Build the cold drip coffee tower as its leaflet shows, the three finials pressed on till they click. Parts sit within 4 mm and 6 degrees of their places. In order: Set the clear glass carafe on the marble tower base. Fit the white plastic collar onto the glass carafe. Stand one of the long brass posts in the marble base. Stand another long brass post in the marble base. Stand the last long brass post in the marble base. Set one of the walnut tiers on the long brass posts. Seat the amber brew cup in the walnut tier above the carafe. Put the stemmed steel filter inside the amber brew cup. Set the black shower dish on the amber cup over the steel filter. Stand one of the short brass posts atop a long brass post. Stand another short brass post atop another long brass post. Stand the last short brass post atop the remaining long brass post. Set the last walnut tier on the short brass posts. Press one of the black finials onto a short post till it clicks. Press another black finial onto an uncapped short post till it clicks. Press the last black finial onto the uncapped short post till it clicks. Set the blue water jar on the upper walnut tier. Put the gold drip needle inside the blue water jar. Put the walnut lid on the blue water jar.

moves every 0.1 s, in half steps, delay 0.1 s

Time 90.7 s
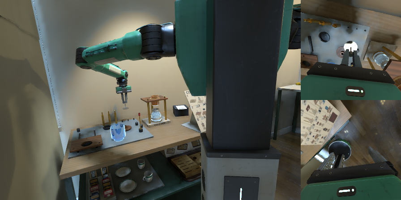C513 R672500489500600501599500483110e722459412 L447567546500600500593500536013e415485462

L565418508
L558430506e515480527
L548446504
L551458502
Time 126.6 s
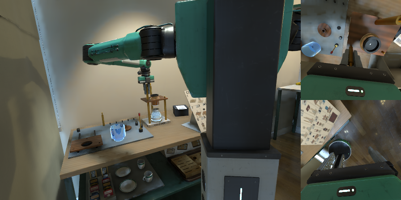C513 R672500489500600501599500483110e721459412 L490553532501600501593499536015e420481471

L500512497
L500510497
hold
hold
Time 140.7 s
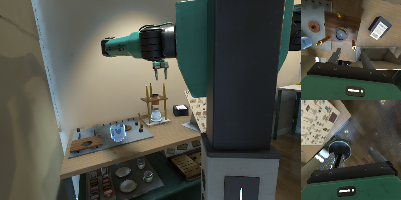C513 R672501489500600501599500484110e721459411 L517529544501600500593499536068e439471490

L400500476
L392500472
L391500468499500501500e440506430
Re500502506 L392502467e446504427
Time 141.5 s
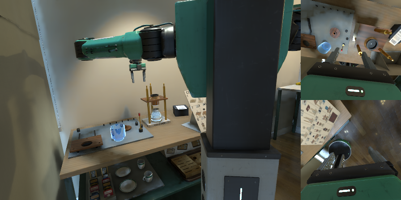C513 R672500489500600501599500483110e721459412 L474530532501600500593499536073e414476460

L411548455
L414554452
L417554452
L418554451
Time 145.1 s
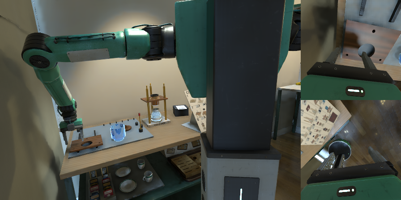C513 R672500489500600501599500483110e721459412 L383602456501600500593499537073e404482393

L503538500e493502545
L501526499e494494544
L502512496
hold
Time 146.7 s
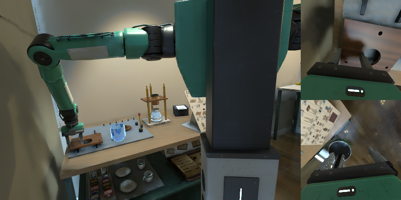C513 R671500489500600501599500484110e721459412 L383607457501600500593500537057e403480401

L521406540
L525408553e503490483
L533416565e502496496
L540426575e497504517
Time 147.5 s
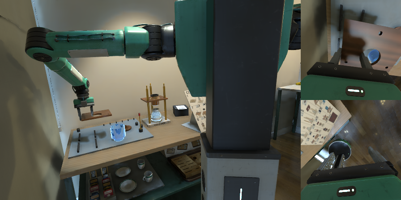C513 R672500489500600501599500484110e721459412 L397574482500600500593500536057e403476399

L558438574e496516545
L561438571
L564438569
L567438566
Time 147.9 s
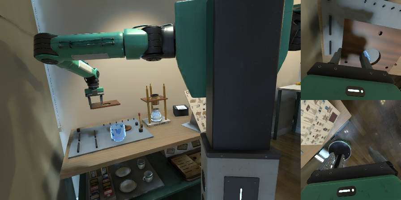C513 R672500489500600501599500483110e721459412 L409561498500600500593500536057e402478409

L570438563
L573436560501500499500
L575436556
L576438555
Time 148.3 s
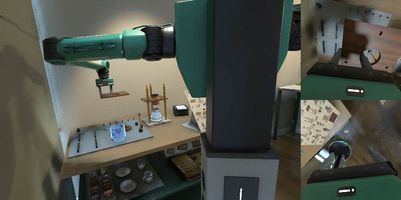C513 R672500489500600501599500484110e721459412 L423548512500600500593500536057e402480422

L575440551
L571442543
L560448534
L549456526
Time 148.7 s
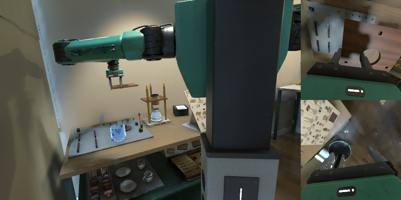C513 R672500489500600501599500484110e721459412 L439536523500600500593500536057e405480436

L543472520
L545484518
L560494523
Re498498504 L580498529e525496564
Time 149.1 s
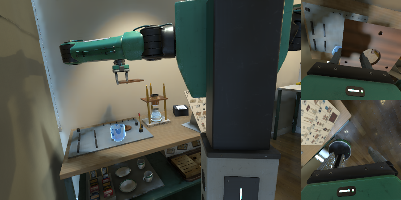C513 R672500489500600501599500484110e721459412 L449529528500600500593500536057e407480445

L595502534e532496575
L604502534e538498579
L604506529e541500576
L597506522
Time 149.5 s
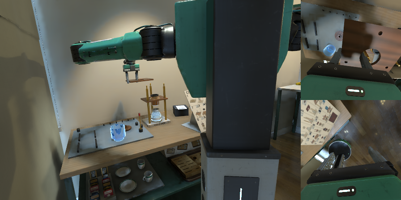C513 R672500489500600501599500483110e721459412 L468530535500600499593500536057e413480459

L582506514
L566508509
L547506506
L528502504
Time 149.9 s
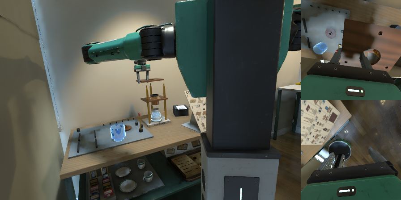C513 R672500489500600501599500484110e721459411 L486532539500600499593500536057e421480472

L513500502
L504498499
hold
hold
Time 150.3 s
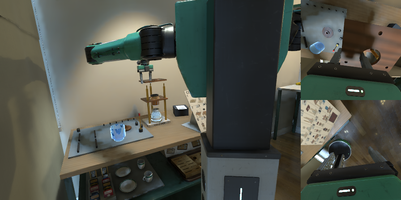C513 R672500489500600501599500484110e721459411 L490533540500600500593500536057e423481474

hold
hold
L499498496
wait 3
L500504497
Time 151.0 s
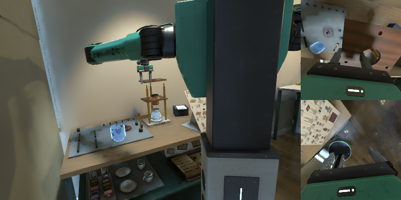C513 R672500489500600501599500483110e721459411 L489533540500600500593500536057e423481474

L501512499
L501516499501502499500
L501516499
L500516497
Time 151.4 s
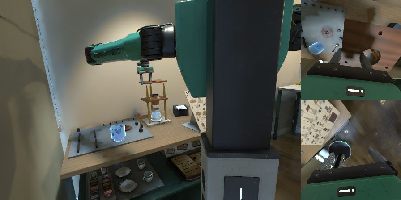C513 R672500489500600501599500484110e721459411 L490536540501600500594499535057e423482474

L500518497500500500500
L500526497
L500532497
L500526497
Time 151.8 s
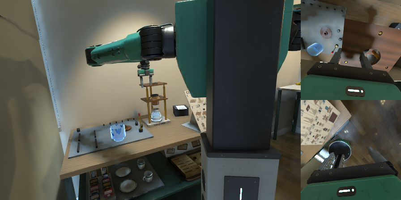C513 R672500489500600501599500484110e721459411 L490541540501600499594500535057e423483474

L500514497
hold
hold
hold
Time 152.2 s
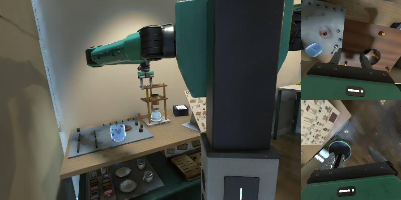C513 R672500489500600501599500484110e721459411 L490544540501600499594500535057e423484474

L499502499500500500513
hold
hold
hold
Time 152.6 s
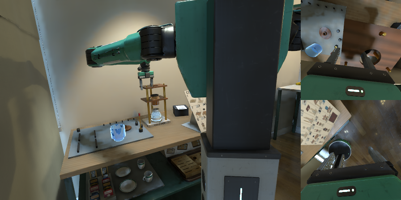C513 R672500489500600501599500483110e721459411 L490545540501600499594500535070e423485474

L500494497
L500480497e501486504
L500462497
L499442499
L494434497500500500466
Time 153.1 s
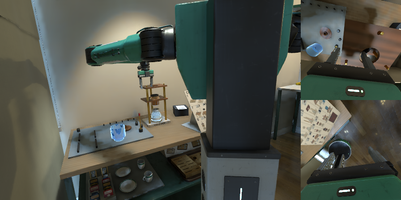C513 R672501489500600501599500483110e721460412 L490541540501600499594500535070e423483474

L480444494
L462462489501500499500
L442484485
L427502481500500497500
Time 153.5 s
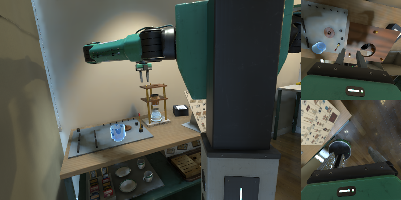C513 R672500489500600501599500484110e721460412 L486530539501600500594499535036e421480471

L423514479500500497500e464498444
L426516479502498496500e468498448
L441512484
L457512486
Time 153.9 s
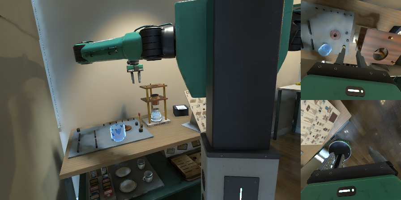C513 R672500489500600501599500484110e721459412 L470531535504600501593496536036e413480459

L473518492
L480532494
L483558494501500499500
L479580492
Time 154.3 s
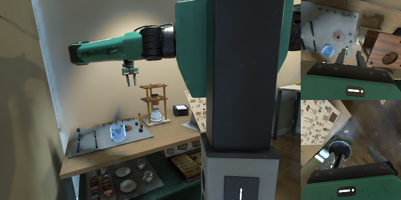C513 R672500489500600501599500483110e721459412 L463536534504600501593496536036e411481454

L475596491
L476602492
L483606494
L492608497
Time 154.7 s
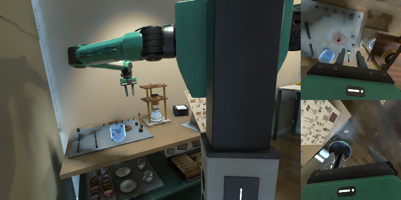C513 R672500489500600501599500484110e721459412 L458556532505600501593495536036e410484452

L503608500e513522526
L511606503e519524535
L518600505e523530539
L522594506e527532543
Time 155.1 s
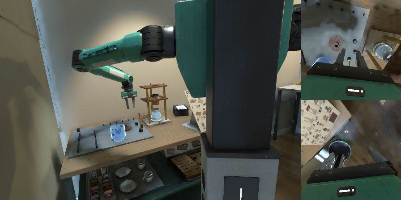C513 R672500489500600501599500484110e721459412 L458580533505600501593495536036e413489457

L522578506
L521562505
L516544502
L508526500
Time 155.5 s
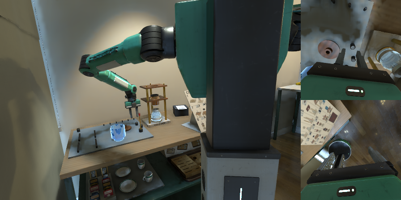C513 R672500489500600501599500484110e721459412 L463598535505600501593495536036e418496465

L504510502
L500502500
hold
L500498497
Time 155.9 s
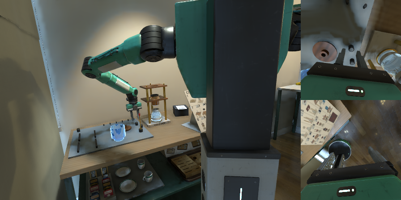C513 R672500489500600501599500484110e721459411 L464602535505600501593495536036e419498466

L500500497
L501510499501500499500
L503524500
L504534502501500499500
L506536500
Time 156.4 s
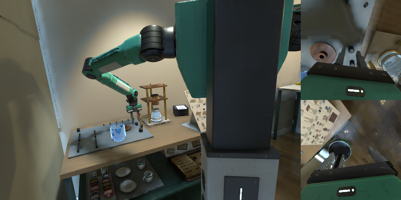C513 R672500489500600501599500483110e721459411 L464605535506600502593494536036e420499467

L501530499
L501520499
L501508499
hold
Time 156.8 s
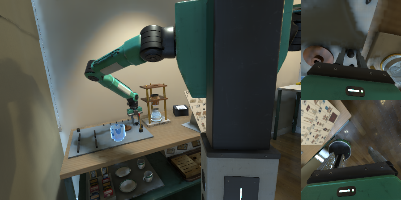C513 R672500489500600501599500484110e721459412 L465611536506600502593494536036e422502469

hold
L500498497500500500464
hold
hold
hold
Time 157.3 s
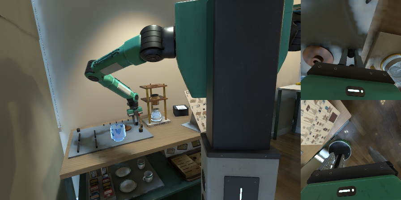C513 R672500489500600501599500484110e721459411 L465611535506600502593494536021e422503469

hold
L499496499
L499492499
L499476499
L497458497
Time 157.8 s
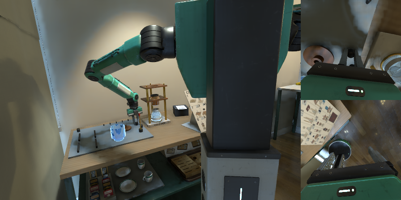C513 R672500489500600501599500483110e721459412 L465611535506600502593494536020e422502469

L489432494
L482412492e474458472
L476398489e471452467
L474394486
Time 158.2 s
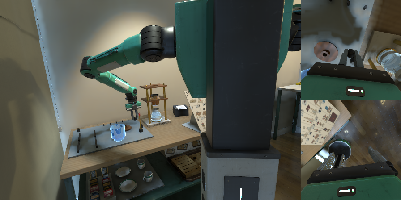C513 R672500489500600501599500484110e721459411 L463598535506600503593493536020e417496464

L476392489
L485390495
L496388504
L508388509
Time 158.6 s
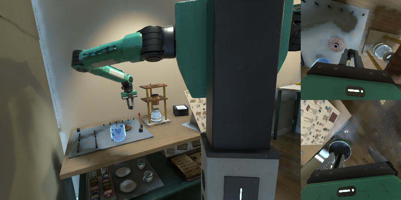C513 R672500489500600501599500483110e721459412 L458575533506600503593493536020e411488455

L521392516
L530396521499500501500
L535400525e515482533
L535406525499500501500e519478540
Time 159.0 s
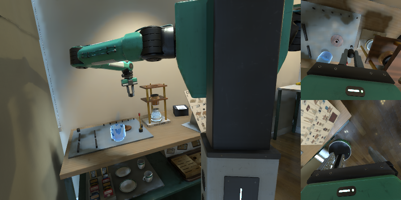C513 R672500489500600501599500483110e721459412 L461552536506600502593494536020e411484455

L529420519
L525438515
L521458513
L521474513
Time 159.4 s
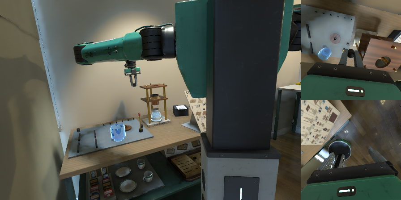C513 R672500489500600501599500484110e721459412 L468535541505600502593495536020e414481461

L525480518500500503500
L532482522
L546486531
L557490540499500501500
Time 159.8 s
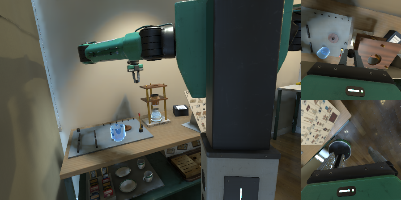C513 R672500489500600501599500483110e721459411 L473530545504600501593496536020e418480467

L568492549500500503500
L575492553500500503500
L569492548500500503500e564494569
L557494540e554490551
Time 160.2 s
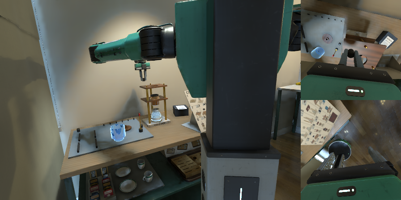C513 R672500489500600501599500484110e721459412 L487529556502600500593498536020e429480481

L539496527501500501500
L524496514
L511496506
hold
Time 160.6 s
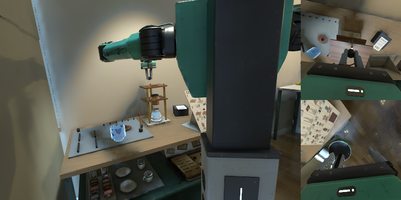C513 R672500489500600501599500484110e721459411 L496528562501600500593499536020e437478489

hold
hold
L500508497
L500518497
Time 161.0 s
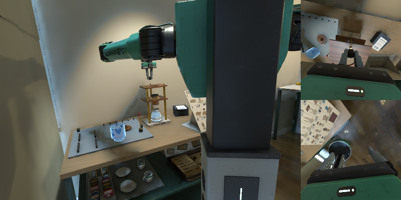C513 R672500489500600501599500483110e721459411 L497528563501600500593499536020e438478489

L500524497
L500522497
L499522496
L499520496
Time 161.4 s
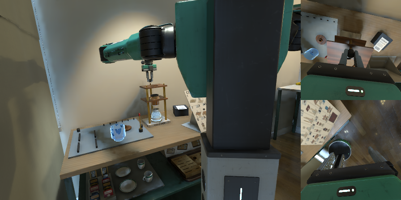C513 R672500489500600501599500483110e721459411 L497533563501600500593499536020e438480490

L499518499
L499514499
L500514497
L500512497
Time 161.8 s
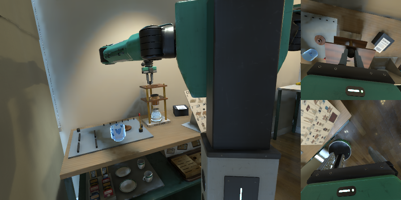C513 R672500489500600501599500484110e721459411 L497537563501600500593499536020e437482489

L500510497
L499512499
L499516499
L499520499
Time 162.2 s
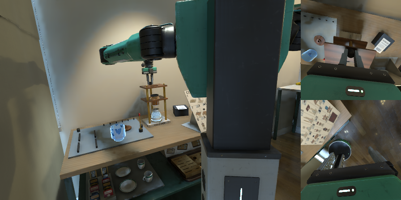C513 R672500488500600501599500484110e721459411 L497538563501600501593499536020e437482489

L497520497499500501500
L497518497
L497512497
L497504497
